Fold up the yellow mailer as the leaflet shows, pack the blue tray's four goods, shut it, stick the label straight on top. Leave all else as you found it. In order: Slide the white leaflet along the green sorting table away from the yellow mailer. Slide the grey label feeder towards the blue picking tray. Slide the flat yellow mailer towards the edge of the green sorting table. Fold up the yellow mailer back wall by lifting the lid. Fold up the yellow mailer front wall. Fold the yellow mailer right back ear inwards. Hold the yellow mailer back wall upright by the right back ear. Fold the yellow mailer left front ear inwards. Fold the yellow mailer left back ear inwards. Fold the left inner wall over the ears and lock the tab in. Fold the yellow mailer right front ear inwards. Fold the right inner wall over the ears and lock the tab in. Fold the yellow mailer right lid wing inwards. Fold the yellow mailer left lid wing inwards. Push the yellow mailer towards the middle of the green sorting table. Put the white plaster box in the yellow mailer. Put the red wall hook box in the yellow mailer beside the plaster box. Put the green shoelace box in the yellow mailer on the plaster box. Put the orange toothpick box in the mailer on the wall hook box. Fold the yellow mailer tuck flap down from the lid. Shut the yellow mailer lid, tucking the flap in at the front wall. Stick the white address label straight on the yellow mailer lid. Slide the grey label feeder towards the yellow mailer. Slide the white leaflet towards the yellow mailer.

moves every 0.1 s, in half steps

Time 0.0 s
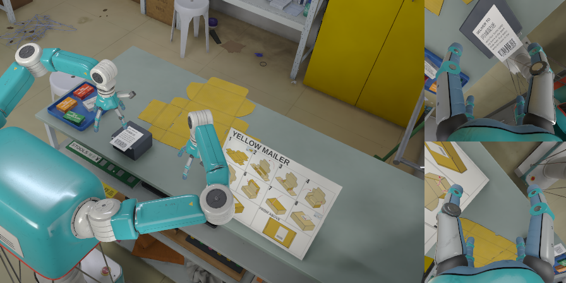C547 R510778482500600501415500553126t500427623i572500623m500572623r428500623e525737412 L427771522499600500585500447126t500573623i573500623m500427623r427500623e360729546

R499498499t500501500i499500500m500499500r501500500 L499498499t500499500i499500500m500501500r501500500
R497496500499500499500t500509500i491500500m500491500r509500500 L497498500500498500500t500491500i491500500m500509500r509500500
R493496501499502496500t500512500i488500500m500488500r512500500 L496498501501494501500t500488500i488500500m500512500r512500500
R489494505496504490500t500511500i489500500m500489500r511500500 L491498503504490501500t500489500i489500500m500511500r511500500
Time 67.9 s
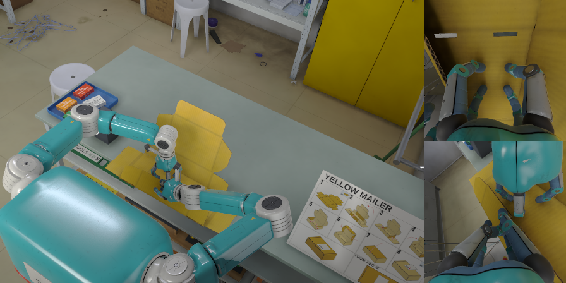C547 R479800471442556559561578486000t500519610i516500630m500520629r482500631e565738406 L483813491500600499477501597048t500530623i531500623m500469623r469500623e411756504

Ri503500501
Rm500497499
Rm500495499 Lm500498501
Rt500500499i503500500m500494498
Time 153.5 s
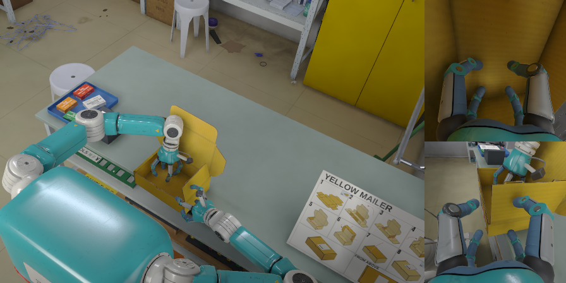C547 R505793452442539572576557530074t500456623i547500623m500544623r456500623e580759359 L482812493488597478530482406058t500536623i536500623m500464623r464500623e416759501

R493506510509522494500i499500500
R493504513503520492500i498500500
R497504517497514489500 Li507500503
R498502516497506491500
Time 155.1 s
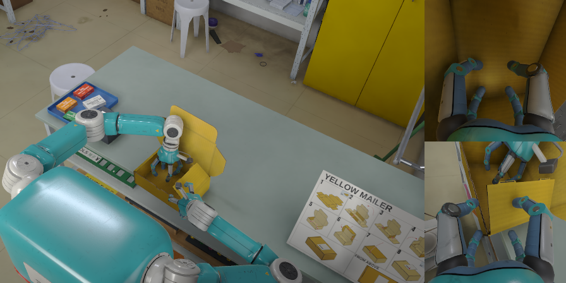C547 R501797457473565571596527512077t500455623i546500623m500545623r455500623e574771377 L482812493488597478530482406058t500536623i536500623m500464623r464500623e416759501

R497514508475498471500t500504499i494500499m500494499r506500499
R498512507476496476500t500508499i488500499m500488499r512500499
R500512503475494480500t500514497i478500496m500480496r520500496
R501512501475494480500t500500501i499500500m500500501r501500500
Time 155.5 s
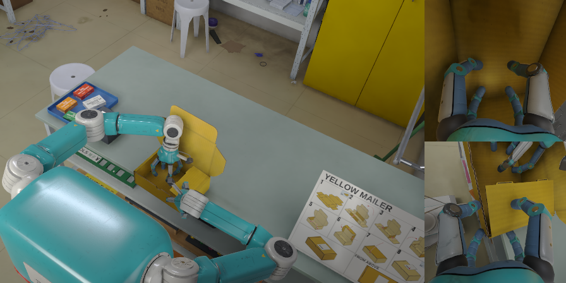C547 R501799457483578560599513511065t500460623i543500623m500538622r461500623e571765390 L482812493488597478530482406058t500536623i536500623m500464623r464500623e416759501

R503510503476496484500t500501500i497500500m500497500r504500499
R503506506479496493500t500501500i498500500m500497500r503500500
R504506504482494498500t500503499i497500500m500497499r502500500
R503506503482494498500t500501501i501500501m500501501r498500501 Li505500502
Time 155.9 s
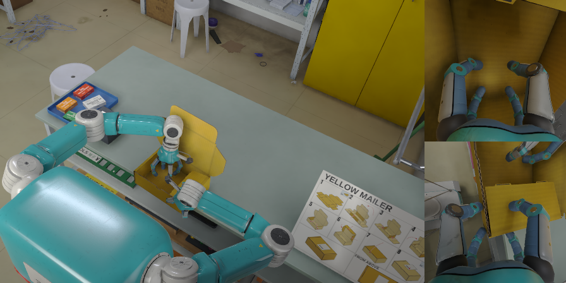C547 R501801456489589545599506514057t500464622i539500622m500534622r467500622e569761396 L482812493488597478530482406058t500536623i536500623m500464623r464500623e416759501

R501506501482496498500t500501500i495500500m500497500r503500500 Lm500477501
R501504501480496500500t500504500i491500499m500492499r507500499
R504506501480496500500
R504508501482494501500e497486511
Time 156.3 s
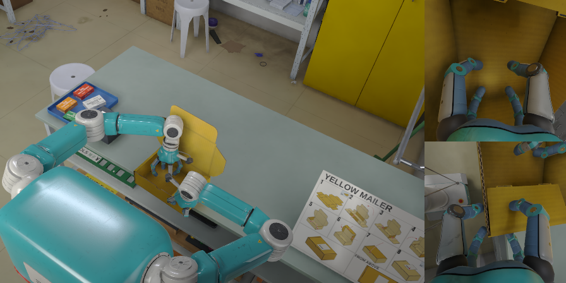C547 R501802456489594533599506516050t500467622i539500623m500531622r470500622e568759399 L482812493489597477530482406058t500536623i536500623m500464623r464500623e416759501

R503510500480494503500m500496499e494492511 Lm500477502
R501510501480496503500e493496513
R501512501480498500500
R500514500483498497500
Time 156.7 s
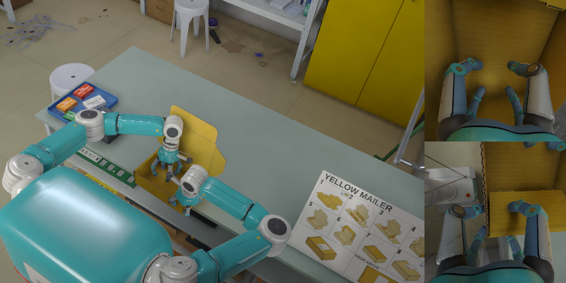C547 R502803455487597520598509518047t500468622i536500622m500528622r473500622e567757402 L482812493489597477530482406058t500536623i536500623m500464623r464500623e416759501

R500516500485498496500
R503516500486498497500
R503516500486498497500 Li504500502
R503516500490500496500
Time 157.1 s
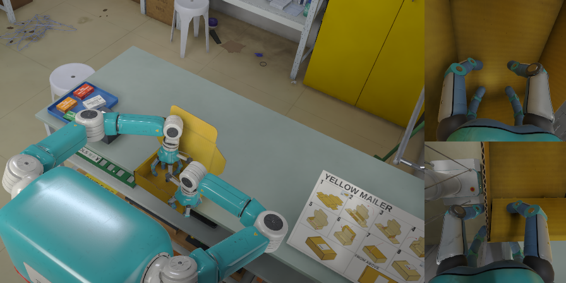C547 R502806455489599510598509519046t500468622i534500622m500527621r473500621e564757405 L482812493489597477530482406058t500536623i536500623m500464623r464500623e416759501

R501516499492500494500
R501514499492500494500t500501499i495500499m500499499r502500499
R503510500493500496500t500507498i489500498m500493498r508500498
Rt500507498i488500498m500492498r509500498
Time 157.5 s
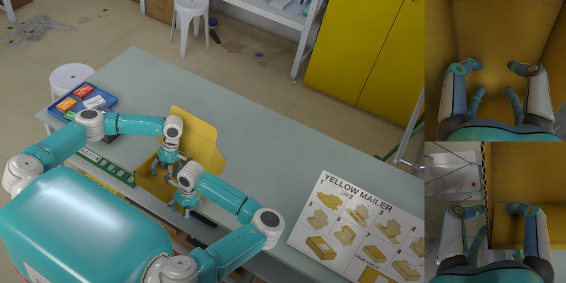C547 R502809454493600505598506518044t500469622i533500622m500526621r474500621e563757407 L482812493489597477530482406058t500536623i536500623m500464623r464500623e416759501

R503502500499500499500t500507499i488500498m500491498r509500498
R503502500497500497500t500506499i486500497m500492498r508500498 Lm500478502
R504502499496500496500t500506499i485500496m500491498r507500498
R504504499496500496500t500505499i483500495m500490497r507500498
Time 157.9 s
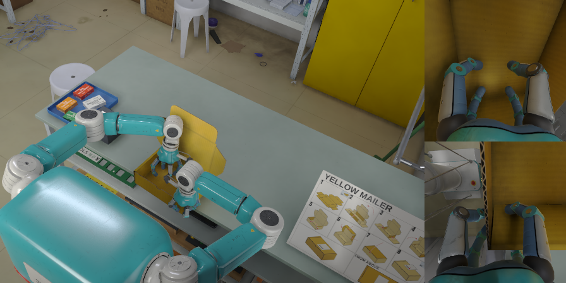C547 R502809454495600504598504519028t500479620i530500622m500520620r482500620e562757408 L482812493489597477530481406058t500536623i536500623m500464623r464500623e416759501

R503504497496502496500t500504499i481500494m500489496r508500497
R504504496496502496500t500504499i480500493m500489495r509500496 Li503500502
Rt500504498i478500492m500488494r510500495
R504506499494500497500t500504498i476500491m500488494r510500495 Lm500478503
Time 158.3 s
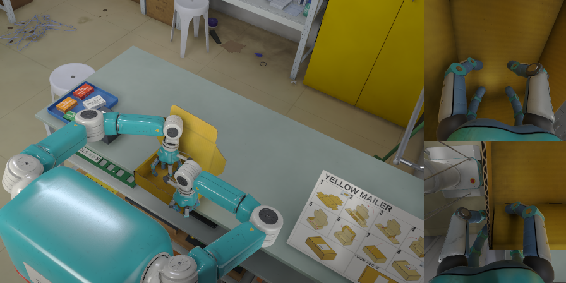C547 R502809453497600503598502519023t500481620i531500622m500518620r484500619e562756409 L482812493489597477530481406058t500536623i536500623m500464623r464500623e416759501

Rt500504498i475500490m500487493r511500494
Rt500505498i474500489m500486492r512500493 Lm500479503
Ri473500489m500484492r513500493
Rt500505498i472500488m500483491r513500492
Ri471500487m501482490r514500492
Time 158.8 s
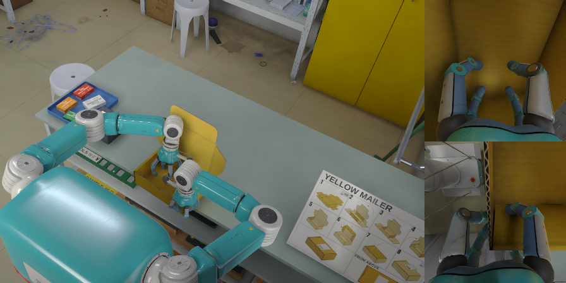C547 R502809453498600502598501519021t500483619i530500622m500518620r485500619e561756409 L482812493488597478529482406058t500536623i536500623m500464623r464500623e416759501

Rt500506497i469500486m501481489r515500491
Ri468501485m501480488r516501490
Rt500507496i467501484m501479487r517501489 Li502500502
Ri471501487m501481489r515501491
Rt500503499i487500496m500492496r507500497
Rt500499500i501500500m500501500r499500500
Rt500498500i502500500m500502500r498500500
Rt500496500i503500500m500503500r497500500
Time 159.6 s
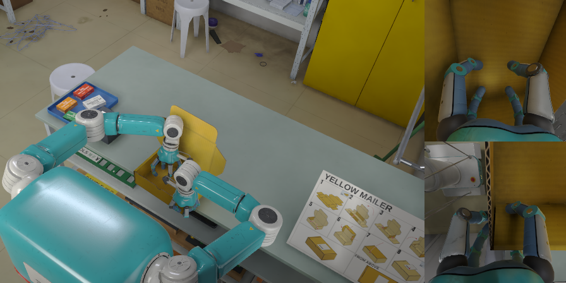C547 R502809453498600502598501519023t500483619i532500622m500519620r485500619e561756409 L482812493488597478530482406058t500536623i536500623m500464623r464500623e416759501

Rt500496500i503500500m500504500r496500500
Rt500490503i506500501m500510502r488500503
R503502503500502500500t500489504i507500501m500511503r486500504
R503500503t500490503i506500501m500510502r487500503 Lm500479502
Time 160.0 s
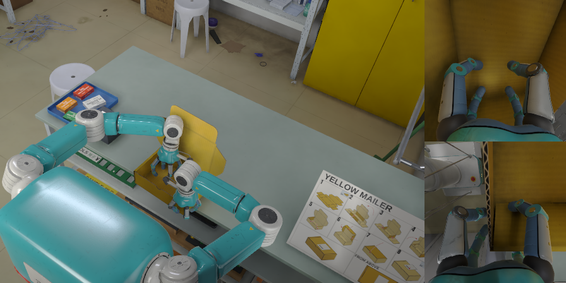C547 R502809453499600501598501519036t500476620i537500623m500525621r478500620e561757409 L482812493488597478530482406058t500536623i536500623m500464623r464500623e416759501

Rt500494502i504500501
Rt500496501m500504501r495500501
Li501500502
hold
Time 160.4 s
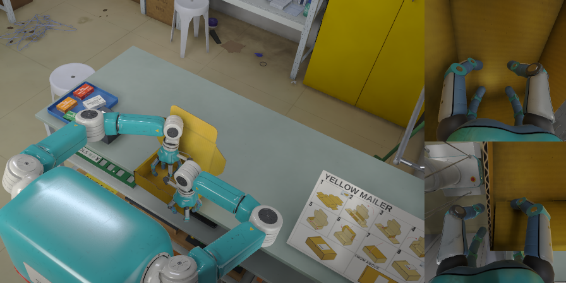C547 R502809453498600502598501518053t500467623i543500624m500533623r467500623e562756409 L482812493488597478530482406058t500536623i536500623m500464623r464500623e416759501

hold
Ri499500499 Li501500501
R501502504i498500499
R501504507500500503500
R501506507501500504500i498500500
R501506507503500506500i498500500
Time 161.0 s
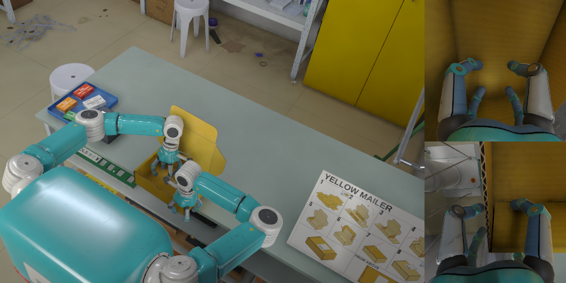C547 R502810453497600502598503518054t500467623i541500623m500533623r467500623e562757408 L482812493488597478530482406058t500536623i536500623m500464623r464500623e416759501

Ri498500500
R501502504i498500500
Rt500502500i499500500m500497500r503500500
Rt500505500i500500501m500495500r505500500
Rm500495500r505500500 Li500500502
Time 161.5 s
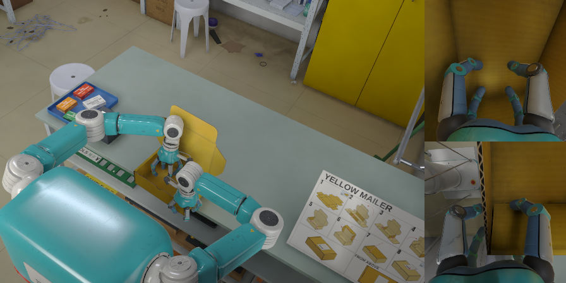C547 R502810454495600503598504519050t500469623i541500623m500531623r469500623e562758408 L482812493488597478530482406058t500536623i536500623m500464623r464500623e416759501

Rt500505500m500495500r505500500
Rt500505500m500495500r505500500
Rt500505500m500495500r505500500
Rt500505500i499500500m500495500r505500500
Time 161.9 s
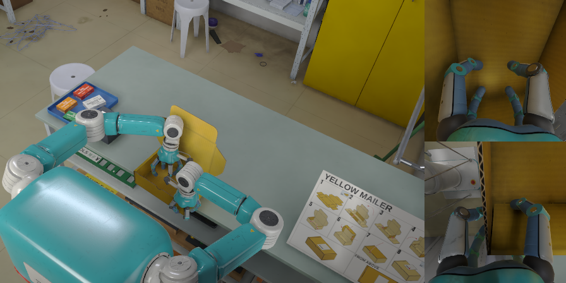C547 R502810454495600503598504518038t500475623i542500624m500526623r474500623e562758408 L482812493488597478530482406058t500536623i536500623m500464623r464500623e416759501

Rt500505500m500495500r505500500
Rt500505500m500495500r505500500
Rt500505500m500495500r505500500
Rt500501500m500495500r505500500
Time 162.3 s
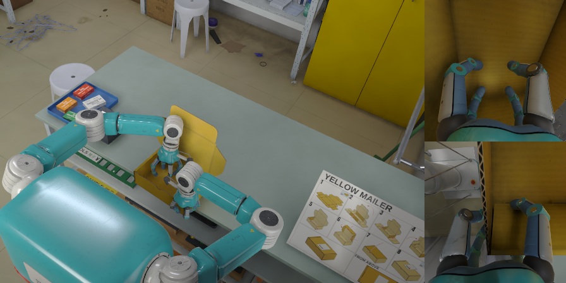C547 R502810454495600503598504519027t500480623i542500624m500520623r480500623e562758408 L482812493488597478530482406058t500536623i536500623m500464623r464500623e416759501

Rt500499500m500494500r506500500
Rm500499500r506500500
Rt500501500m500498499r502500500
Rt500512495i483500497m500483492r515500492
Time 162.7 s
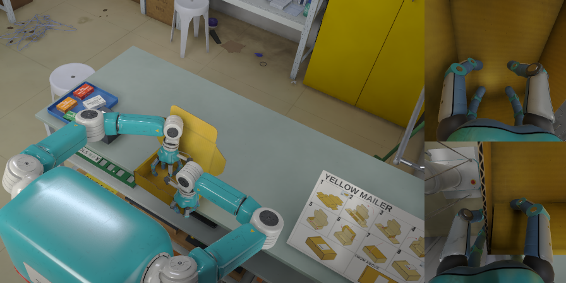C547 R502810453495600503598504519027t500479624i542500624m500519624r483500624e562758408 L482812493488597478530482406058t500536623i536500623m500464623r464500623e416759501

Rt500523487i466500488m500468479r530500479 Li499500501
Rt500530479i454500476m500460465r539500464
Ri459500478r537500466
Rt500522484r534500469
